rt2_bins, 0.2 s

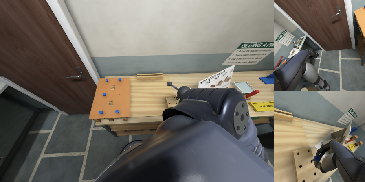R 199 -528 147, 0 0 -100, 15 -99 0, 18, tips 15 30 124, 23 63 125, 6 62 125, -10 41 58, -21 40 53. L 379 420 299, 0 0 -100, -100 0 0, 96, tips 15 12 123, 21 -106 124, 4 -106 125, -13 -107 122, -28 -104 102. Base. Head -38 55. Camera 106 -44 766, 45 -35 -82, -61 -79 0

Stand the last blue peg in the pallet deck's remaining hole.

0 150 151 144 128 127 147 248 128 130 127 128 127 128 128 126 127 128 128 128 128 129 127 128 128 128 128 128 128 0 128 128 128 128 128 128 128 128 128 128 128 128 128 128 128 128 128 128 128 128
